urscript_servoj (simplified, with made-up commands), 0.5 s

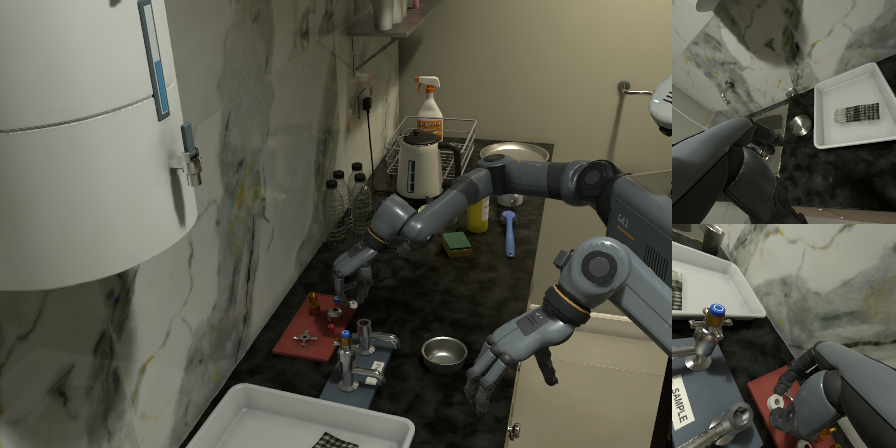R joints 43 71 -46 108 52 -62 49, 642 -281 1003, 1 0 -100, 100 1 1, 5, tips 17 32 124, 25 62 125, 6 44 66, -13 41 59. L joints 33 74 0 126 72 -97 43, 523 306 1208, 0 0 -100, -100 0 0, 96, tips 17 13 122, 29 -106 123, 6 -107 125, -18 -107 121. Torso joints 683. Base. Camera 891 1051 1895, -15 -88 -46, -98 19 -5
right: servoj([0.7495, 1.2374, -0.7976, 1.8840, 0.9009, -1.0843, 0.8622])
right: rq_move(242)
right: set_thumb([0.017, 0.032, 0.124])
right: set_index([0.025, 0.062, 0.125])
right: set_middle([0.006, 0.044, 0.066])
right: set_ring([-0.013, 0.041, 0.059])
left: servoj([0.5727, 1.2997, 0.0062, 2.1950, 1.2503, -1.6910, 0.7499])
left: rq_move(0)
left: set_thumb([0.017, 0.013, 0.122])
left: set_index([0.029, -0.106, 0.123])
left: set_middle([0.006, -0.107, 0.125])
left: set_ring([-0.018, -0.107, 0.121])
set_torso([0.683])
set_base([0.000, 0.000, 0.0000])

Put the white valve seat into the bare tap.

right: servoj([0.7440, 1.2438, -0.7877, 1.9758, 0.8819, -1.1421, 0.9297])
right: rq_move(255)
right: set_thumb([0.018, 0.037, 0.122])
right: set_index([0.024, 0.056, 0.123])
right: set_middle([0.006, 0.044, 0.067])
set_base([0.000, 0.000, -0.0001])
